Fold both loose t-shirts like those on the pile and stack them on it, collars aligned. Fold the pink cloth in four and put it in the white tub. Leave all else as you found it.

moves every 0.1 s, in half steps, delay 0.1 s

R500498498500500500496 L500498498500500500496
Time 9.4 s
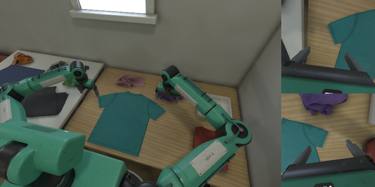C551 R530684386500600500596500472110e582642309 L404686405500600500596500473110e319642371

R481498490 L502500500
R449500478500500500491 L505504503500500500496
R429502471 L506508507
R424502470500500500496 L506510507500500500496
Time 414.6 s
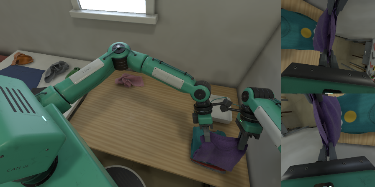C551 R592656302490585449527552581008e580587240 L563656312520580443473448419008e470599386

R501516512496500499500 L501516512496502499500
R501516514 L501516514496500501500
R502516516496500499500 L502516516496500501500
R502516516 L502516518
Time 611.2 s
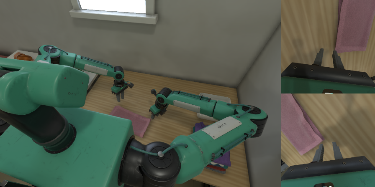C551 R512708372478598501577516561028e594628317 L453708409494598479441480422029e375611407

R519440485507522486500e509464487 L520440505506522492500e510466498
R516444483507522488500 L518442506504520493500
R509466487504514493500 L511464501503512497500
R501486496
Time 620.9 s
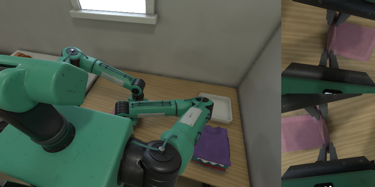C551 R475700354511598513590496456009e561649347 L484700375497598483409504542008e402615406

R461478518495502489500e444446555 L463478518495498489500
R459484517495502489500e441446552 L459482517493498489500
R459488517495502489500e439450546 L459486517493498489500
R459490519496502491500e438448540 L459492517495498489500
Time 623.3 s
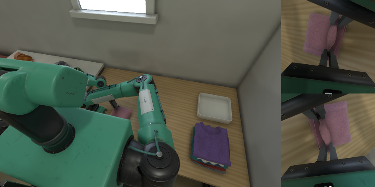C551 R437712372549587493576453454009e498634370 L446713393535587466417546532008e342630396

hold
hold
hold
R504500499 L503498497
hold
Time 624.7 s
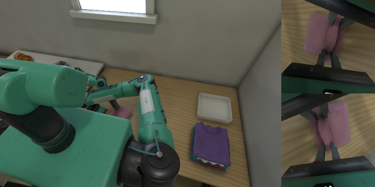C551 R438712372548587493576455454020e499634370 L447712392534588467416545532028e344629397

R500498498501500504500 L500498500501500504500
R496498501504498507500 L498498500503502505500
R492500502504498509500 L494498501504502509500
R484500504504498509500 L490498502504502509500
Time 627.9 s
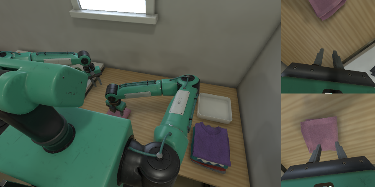C551 R456699374495600505590506456044e547629362 L415683424513599493408510463029e328605389

R573502486500500508500 L470482512503476503500
R545500491 L479488507500484502500
hold
R500498498
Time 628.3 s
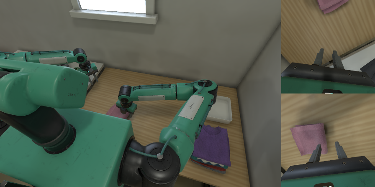C551 R468699371490599505589511456044e563629353 L410680426512599497414509450029e323604386

hold
R500500500
R489510505500502502500
R476522510501502504500
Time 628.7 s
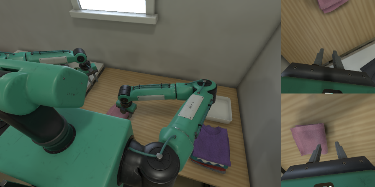C551 R468700372491599504589510456044e563629353 L410680426512599496414509450029e324604386

R470526512503502505500
R474526513503504505500
R481524507
R488524503503502503500
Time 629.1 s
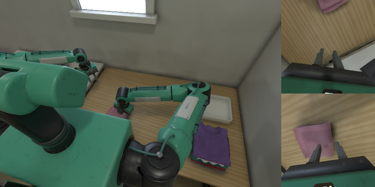C551 R462705375487599506588514454044e559634355 L410681426512599496414509450029e324604386

R496524501503502503500
R500522500
R501522498500500502500
R501520498
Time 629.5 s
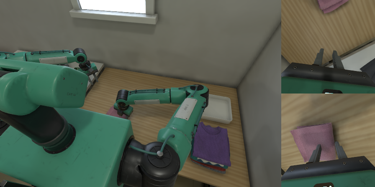C551 R460711375486599507587516453044e557638354 L410680426512599496414509450029e324604386

R501520498500500502500e501508496
R501518498e501504498
R501510498502500501500
hold
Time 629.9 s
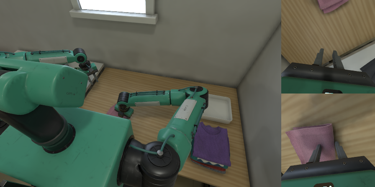C551 R461715375485599507587517453044e557640354 L410681426512599496414509450029e324604386

L501498498
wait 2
R500502498
R500504498
R500504498
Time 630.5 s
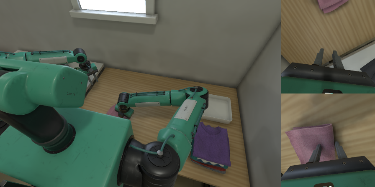C551 R460715375485598508587517454043e558640353 L410681426512599496414509450029e324604386

R500504500
hold
R501502498
R501504498
R500504498500500500495
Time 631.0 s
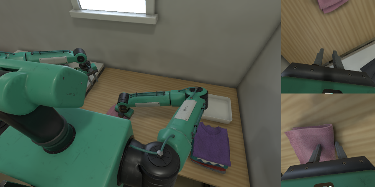C551 R460716375485598508587518454044e557640353 L410681426512599496414509450029e324604386

R498504500
R498504500500500500494
R496504501
R498504500498500499495
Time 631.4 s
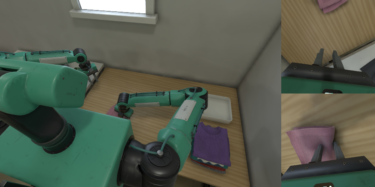C551 R460716376484598509587518454034e557641353 L410681426512599496414509450029e324604386

R496504501
R496504501500500498493
R496504501
R496504499500502500494
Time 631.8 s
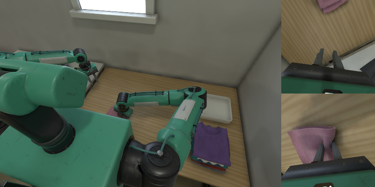C551 R459716376484598508587517454025e556641354 L410681426512599496414509450029e324604386

R496504499
R496504501500500500492
R494504501
R494504501500500500491
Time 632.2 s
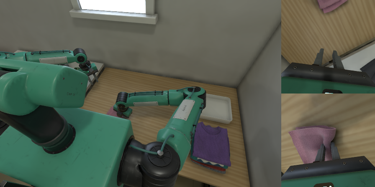C551 R458716377484598508587518453018e555641355 L410681426512599496414509450029e324604386

R492504502500500500491
R492504502500500500492
R494504501500500500492
R498504500500500500493
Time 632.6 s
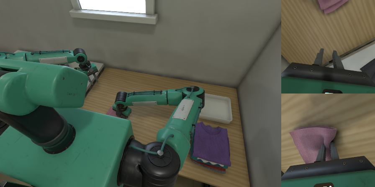C551 R457715377484598508587518453015e554641355 L410681426512599496414509450029e324604386

R500504498500500500493
R500504498500500500493
hold
R500504498
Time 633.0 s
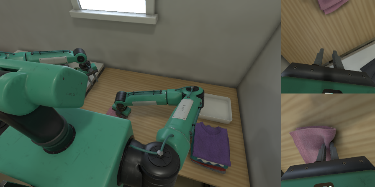C551 R456715377484598508587518453013e554641355 L410681426512599496414509450029e324604386

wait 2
R498488499
R496478499
R494474501500500500494
R496470501500500500494
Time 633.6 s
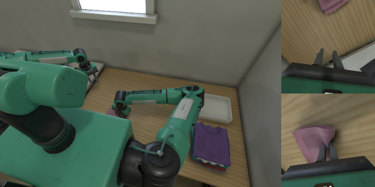C551 R456713378484598508587518453011e554640356 L410681426512599496414509450029e324604386

R498466500502500500495
R500466500
R500464500500500500500
R502464500
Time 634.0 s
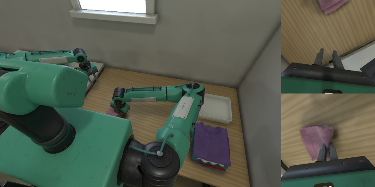C551 R455707378485598509587518454010e553637357 L410681426512599496414509450029e324604386

R506464500500498500500e505472505
R513460501
R521456503500496500500
R530454503
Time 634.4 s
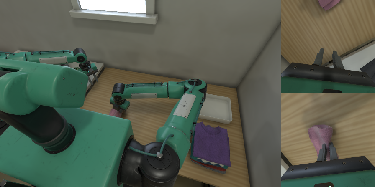C551 R456699379485598508587517454010e555631358 L410681426512599496414509450029e324604386

R536454503500496500500
R540454504
R545460505500496500500
R547462505
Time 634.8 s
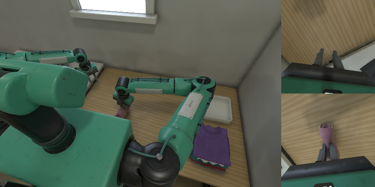C551 R463689380485599508589517457010e562625355 L410681426512599496414509450029e324604386

R549470504500496500500
R547478507500496500500
R548484509500496500500e536484472
R548488509500496500500e532484473
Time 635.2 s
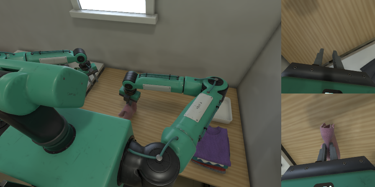C551 R474683382484598507590517459010e570621349 L410681426512599496414509450029e324604386

R550490510
R550492510500496500500
R552490512
R557492512500496500500
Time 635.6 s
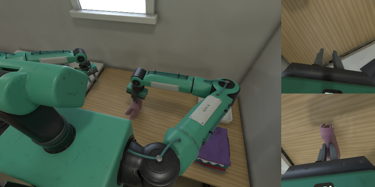C551 R484681384484599507591517462010e577619342 L410681426512599496414509450029e324604386

R560492516
R560494516500496500500
R562494515
R565494519502496500500
